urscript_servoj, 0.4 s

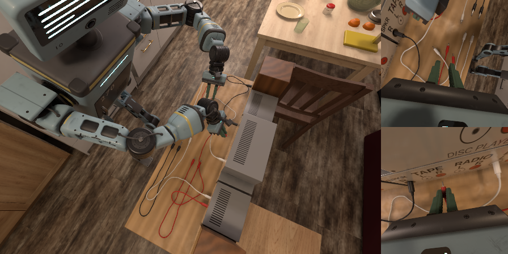R joints 102 -5 -92 61 48 -72 73, 627 75 49, 49 0 -87, 2 -100 1, 10. L joints 96 60 -77 109 97 -64 -39, 493 213 116, 8 -50 -86, -99 -14 -1, 22. Torso joints 399. Base. Camera 641 -306 844, -21 39 -90, 90 43 -2
servoj([1.7741, -0.0860, -1.6094, 1.0688, 0.8380, -1.2556, 1.2747]) # right
rq_move(231) # right
servoj([1.6816, 1.0429, -1.3359, 1.8958, 1.6863, -1.1124, -0.6722]) # left
rq_move(205) # left
set_torso([0.399])
set_base([0.000, 0.000, 0.0000])

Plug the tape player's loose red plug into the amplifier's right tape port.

servoj([1.7721, -0.0990, -1.6067, 1.0338, 0.8395, -1.2416, 1.2559]) # right
rq_move(255) # right
servoj([1.6813, 1.0431, -1.3361, 1.8967, 1.6844, -1.1120, -0.6699]) # left
set_base([0.000, 0.000, -0.0003])
